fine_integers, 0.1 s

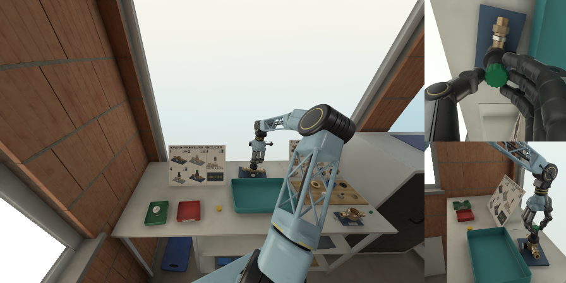R 677 -431 160, 0 0 -100, -91 41 0, 36, tips 0 -28 176, 30 19 177, 0 31 179, -30 20 176. Camera 23 170 858, 78 -30 -55, -36 -93 0
67731,-43142,15980,17030,-26375,12,3594,0,-2849,17606,3034,1934,17671,0,3074,17877,-3034,1967,17636

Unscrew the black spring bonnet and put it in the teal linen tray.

67597,-43013,16045,17033,-26372,8,3689,0,-2891,17595,3034,2034,17671,0,3137,17871,-3034,2068,17636
